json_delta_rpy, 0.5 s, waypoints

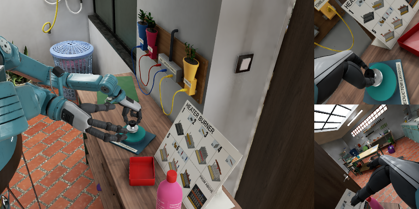R 508 -107 449, 92 30 -25, 31 -95 -3, 96, tips 15 -12 123, 21 106 124, 4 106 125. L 542 343 104, 0 0 -100, -100 -6 0, 15, tips 15 -25 124, 16 -66 125, 6 -44 63. Base. Camera 559 -697 877, 7 84 -54, 100 -6 5

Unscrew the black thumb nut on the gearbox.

{"right": {"position": {"x": 0.1, "y": 0.0, "z": 0.2}}, "left": {"position": {"x": -0.1, "y": 2.2, "z": 2.3}, "rotation": {"roll": 0.1, "pitch": -0.3, "yaw": 62.1}, "grip": 0.00, "thumb": {"thumb_x": 2.4, "thumb_y": -19.8, "thumb_z": -5.7}, "index": {"index_x": 2.6, "index_y": 19.6, "index_z": -6.6}, "middle": {"middle_x": 0.0, "middle_y": 0.0, "middle_z": -0.2}}}
